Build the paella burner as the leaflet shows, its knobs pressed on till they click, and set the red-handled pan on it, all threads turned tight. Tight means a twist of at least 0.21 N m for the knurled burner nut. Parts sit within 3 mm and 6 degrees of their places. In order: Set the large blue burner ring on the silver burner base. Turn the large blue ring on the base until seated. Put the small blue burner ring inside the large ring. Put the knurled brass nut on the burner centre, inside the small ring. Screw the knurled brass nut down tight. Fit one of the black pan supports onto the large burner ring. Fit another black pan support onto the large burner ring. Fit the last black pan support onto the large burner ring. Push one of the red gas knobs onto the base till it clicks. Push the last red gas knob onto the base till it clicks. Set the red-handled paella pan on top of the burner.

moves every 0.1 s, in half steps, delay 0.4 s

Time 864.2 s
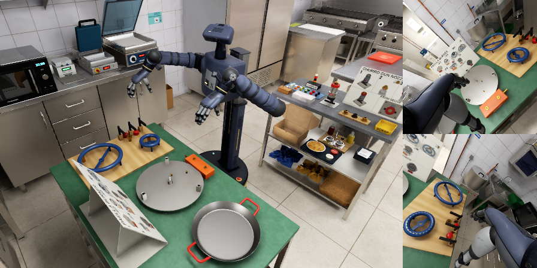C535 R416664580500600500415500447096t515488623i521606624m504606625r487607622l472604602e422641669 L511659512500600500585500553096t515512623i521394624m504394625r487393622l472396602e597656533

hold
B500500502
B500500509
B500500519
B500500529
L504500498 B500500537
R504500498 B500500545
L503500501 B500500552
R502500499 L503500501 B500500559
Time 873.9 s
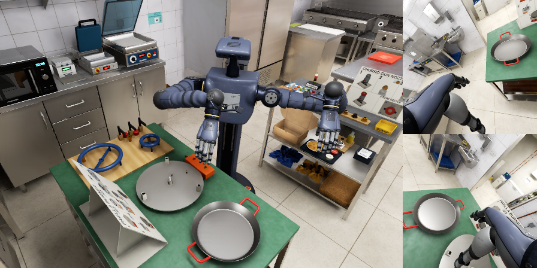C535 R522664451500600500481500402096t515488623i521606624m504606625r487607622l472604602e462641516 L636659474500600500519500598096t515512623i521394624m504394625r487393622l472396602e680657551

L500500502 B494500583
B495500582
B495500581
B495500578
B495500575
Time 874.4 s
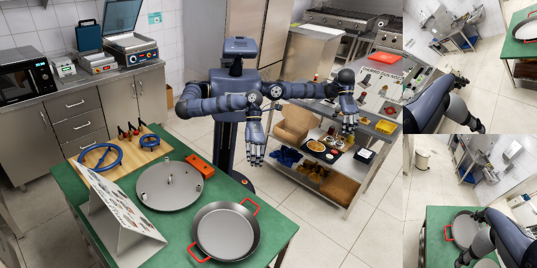C535 R569664453500600500512500401096t515488623i521606624m504606625r487607622l472604602e491641497 L670659510500600500488500599096t515512623i521394624m504394625r487393622l472396602e689657596

B495500570
B495500565
B496500560
B497500554
L499500497 B497500547
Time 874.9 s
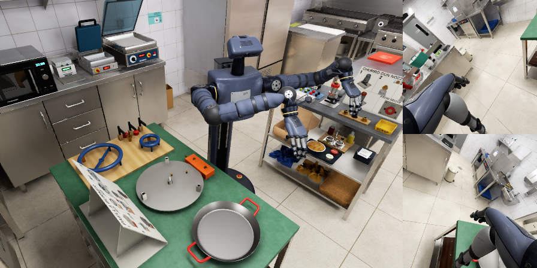C535 R606664466500600500537500407096t515488623i521606624m504606625r487607622l472604602e517641488 L689659548500600500463500593096t515512623i521394624m504394625r487393622l472396602e685657631

B497500539
R497500498 B497500532
L497498498 B498500524
R497500498 B499500517
R497500498 L499500494 B500500508
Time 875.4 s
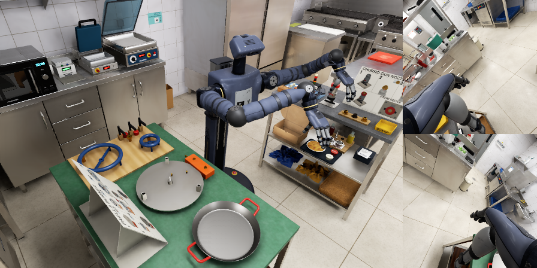C535 R634664484500600500557500418096t515488623i521606624m504606625r487607622l472604602e545641486 L697659582500600500443500582096t515512623i521394624m504394625r487393622l472396602e673657666

B496500502
B488500499
B477500499
B466500500
B455500502
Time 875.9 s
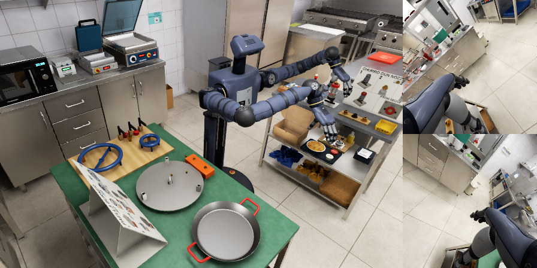C535 R640664489500600500561500421096t515488623i521606624m504606625r487607622l472604602e551641487 L698659590500600500439500579096t515512623i521394624m504394625r487393622l472396602e669656674

B447500502
B441500501
B437500500
B434500500
B434500500
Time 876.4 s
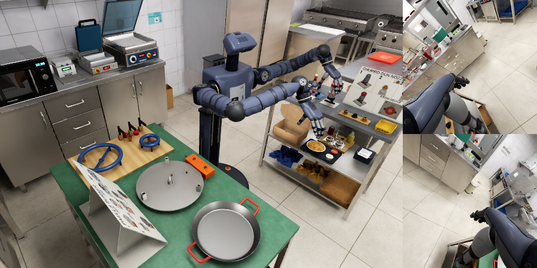C535 R629664502500600500561500421096t515488623i521606624m504606625r487607622l472604602e542641498 L688659603500600500439499579096t515512623i521394624m504394625r487393622l472396602e661655685

B437500500
B442500500
B448500499
B456500499
B466500500
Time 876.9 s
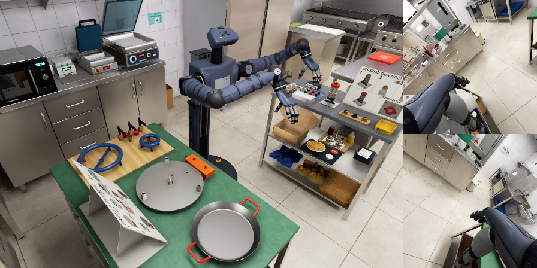C535 R607664530500600500561500421096t515488623i521606624m504606625r487607622l472604602e521641525 L666659631500600500439500579096t515512623i521394624m504394625r487393622l472396602e640656712

B477500500
B489500500
R505504494 B498500496
B503500488
B505500478
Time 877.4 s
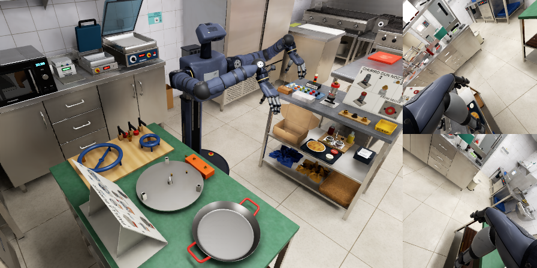C535 R592663550500600500561500421096t515488623i521606624m504606625r487607622l472604602e505641546 L651659650500600500439500579096t515512623i521394624m504394625r487393622l472396602e624656733

R497500498 B507500468
B509499460
R497500498 L498498496 B511499452
B512499445
R498502496 B514499438
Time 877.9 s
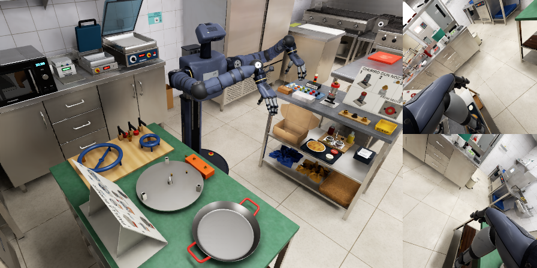C535 R588664546500600500557500418096t515488623i521606624m504606625r487607622l472604602e500641548 L651659644500600500443500582096t515512623i521394624m504394625r487393622l472396602e625656731

R496500498 B515499432
L496500498 B516499427
B517498424
B518498421
B518498420
